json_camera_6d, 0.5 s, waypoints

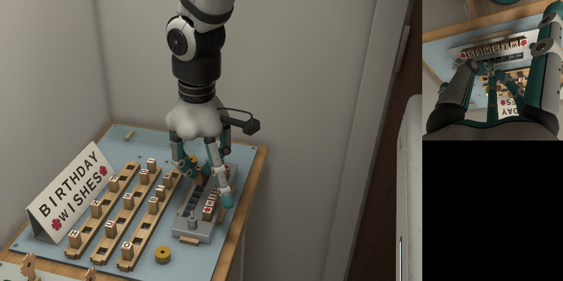R -22 50 857, 0 82 57, -99 8 -11, 11, tips 0 -13 146, 106 -35 135, 7 10 145, -9 12 146, -102 -33 138. Base. Camera 597, 0 -82 -57
{"arm": {"position": [-0.022, 0.050, 0.857], "rotation": [0.136, 0.560, -0.817, -0.991, 0.081, -0.109], "gripper": 0.011, "thumb": [0.000, -0.013, 0.146], "index": [0.106, -0.035, 0.135], "middle": [0.007, 0.010, 0.145], "ring": [-0.009, 0.012, 0.146], "little": [-0.102, -0.033, 0.138]}, "base": [0.000, 0.000, 0.000]}

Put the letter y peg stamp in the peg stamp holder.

{"arm": {"position": [-0.022, 0.069, 0.869], "rotation": [0.141, 0.559, -0.817, -0.990, 0.079, -0.117], "gripper": 0.000, "thumb": [0.000, -0.011, 0.145], "index": [0.106, -0.035, 0.135], "middle": [0.005, 0.009, 0.144], "ring": [-0.007, 0.010, 0.145], "little": [-0.102, -0.034, 0.138]}, "base": [0.000, 0.000, 0.001]}
